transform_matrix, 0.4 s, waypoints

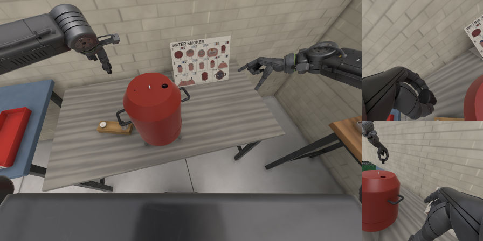R 544 -257 422, -17 55 -82, 80 57 21, 59, tips 13 -9 104, 13 88 104, 5 36 62, -8 34 55, -18 32 50. L 567 274 464, 1 0 -100, -90 -43 -1, 24, tips 12 -19 104, 20 -56 105, 5 -57 105, -9 -36 47, -18 -35 43. Base. Head 0 59. Camera 122 0 816, 51 0 -86, 0 -100 0
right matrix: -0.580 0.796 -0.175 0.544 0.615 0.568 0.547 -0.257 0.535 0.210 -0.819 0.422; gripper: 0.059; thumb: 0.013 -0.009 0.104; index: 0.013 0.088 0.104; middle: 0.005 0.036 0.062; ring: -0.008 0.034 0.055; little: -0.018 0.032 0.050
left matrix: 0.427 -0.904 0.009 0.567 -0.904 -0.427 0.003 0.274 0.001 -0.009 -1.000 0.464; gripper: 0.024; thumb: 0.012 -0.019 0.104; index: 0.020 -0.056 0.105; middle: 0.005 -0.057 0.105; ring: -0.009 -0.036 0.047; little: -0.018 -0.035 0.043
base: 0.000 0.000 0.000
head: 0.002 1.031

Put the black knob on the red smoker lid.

right matrix: -0.580 0.796 -0.174 0.544 0.615 0.568 0.548 -0.258 0.535 0.210 -0.818 0.422; index: 0.012 0.088 0.105; little: -0.017 0.032 0.050
left matrix: 0.475 -0.880 0.005 0.535 -0.880 -0.475 0.001 0.166 0.001 -0.005 -1.000 0.464; gripper: 0.010; thumb: 0.014 -0.033 0.101; index: 0.019 -0.049 0.103; middle: 0.005 -0.050 0.102; little: -0.018 -0.034 0.044
head: -0.001 1.031
